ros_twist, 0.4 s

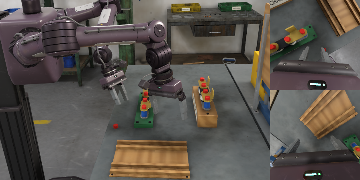R 550 -367 182, 16 -4 -99, -69 71 -15, 110. L 391 -94 108, 33 -29 -90, -68 -74 0, 41. Base. Camera 387 -1262 684, 5 91 -41, 100 -7 -4

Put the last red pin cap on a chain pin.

right_twist: {linear: {x: 0.000, y: 0.000, z: 0.000}, angular: {x: 0.00, y: 0.00, z: 0.00}}
right_gripper: {position: 0.110}
left_twist: {linear: {x: -0.080, y: -0.089, z: -0.110}, angular: {x: -0.04, y: -0.04, z: -0.19}}
left_gripper: {position: 0.041}
cmd_vel: {linear: {x: 0.000, y: 0.000}, angular: {z: 0.000}}
